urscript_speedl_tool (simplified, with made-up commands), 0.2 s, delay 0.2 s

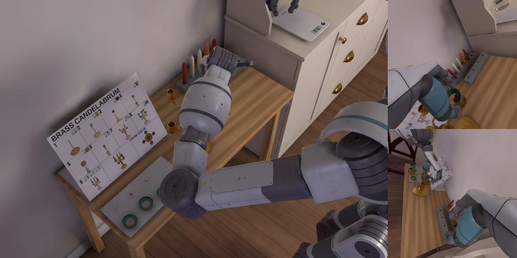R 332 1079 1396, 1 100 -1, -99 0 -14, 37, tips 22 29 153, 30 87 155, 5 87 155. L 63 1218 1145, -1 100 0, 32 0 -95, 49, tips 21 -22 153, 30 -91 155, 5 -91 154. Base. Camera 1485, 0 79 61, 100 1 0

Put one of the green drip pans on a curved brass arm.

right: speedl(in_tool([0.000, 0.000, 0.000, 0.00, 0.00, 0.00]), a=5)
right: rq_move(175)
right: set_thumb([0.000, 0.000, 0.000])
right: set_index([0.000, 0.000, 0.000])
right: set_middle([0.000, 0.000, 0.000])
left: speedl(in_tool([0.000, -0.001, 0.003, 0.00, 0.00, 0.00]), a=5)
left: rq_move(182)
left: set_thumb([0.000, 0.000, 0.000])
left: set_index([0.000, 0.000, 0.000])
left: set_middle([0.000, 0.000, 0.000])
set_base([0.000, 0.000, 0.00])
